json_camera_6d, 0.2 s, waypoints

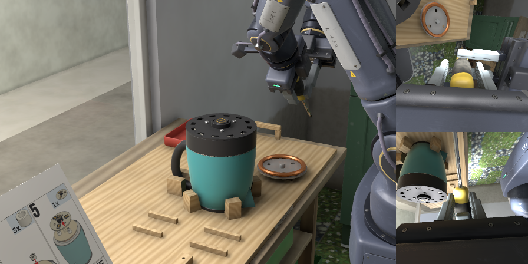R 217 -88 1267, -30 92 -25, 87 16 -47, 28. L 209 -95 1249, 35 42 84, 33 -89 31, 50. Base. Camera 652, -2 -93 -38
{"right": {"position": [0.217, -0.088, 1.267], "rotation": [0.396, 0.364, 0.843, 0.866, 0.155, -0.474], "gripper": 0.028}, "left": {"position": [0.209, -0.095, 1.249], "rotation": [-0.877, -0.166, 0.450, 0.328, -0.893, 0.309], "gripper": 0.050}, "base": [0.000, 0.000, 0.000]}

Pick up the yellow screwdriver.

{"right": {"position": [0.217, -0.088, 1.267], "rotation": [0.396, 0.364, 0.843, 0.866, 0.155, -0.475], "gripper": 0.000}, "left": {"position": [0.209, -0.095, 1.250], "rotation": [-0.878, -0.165, 0.450, 0.327, -0.893, 0.309], "gripper": 0.010}, "base": [0.000, 0.000, 0.000]}
